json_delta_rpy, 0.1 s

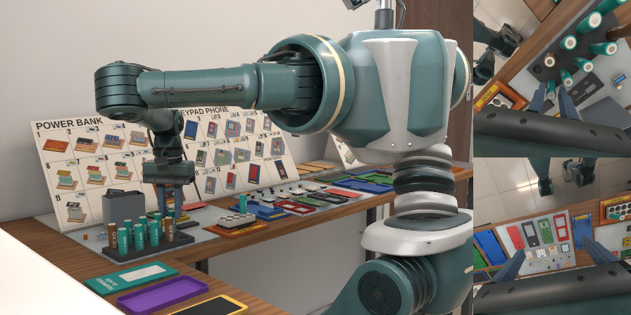R 347 -140 217, 0 0 -100, 0 100 0, 110. L 396 285 61, 0 0 -100, 82 57 0, 26. Base. Camera -625 949 402, 75 -64 -17, -65 -76 -2

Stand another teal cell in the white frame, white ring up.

{"left": {"position": {"x": 0.0, "y": 0.0, "z": -0.4}, "grip": 0.00}}
